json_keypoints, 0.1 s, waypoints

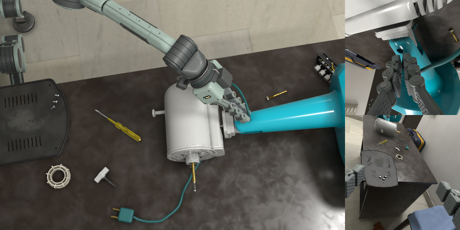R 429 -99 963, 40 86 -31, 91 -35 21, 116. L 629 851 778, 39 54 -75, -92 31 -26, 5. Camera 1013 669 1976, -32 1 -95, 15 99 -4
{"right": {"points": [381.7, -202.8, 1000.6, 367.2, -75.7, 949.1, 491.6, -122.9, 977.0]}, "left": {"points": [582.6, 787.1, 868.2, 618.2, 855.3, 775.3, 640.8, 847.6, 781.6]}}

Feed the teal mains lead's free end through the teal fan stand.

{"right": {"points": [381.7, -202.8, 1000.6, 367.2, -75.7, 949.1, 491.7, -122.9, 977.0]}, "left": {"points": [582.9, 787.1, 868.0, 612.8, 857.0, 773.2, 647.4, 845.2, 783.0]}}
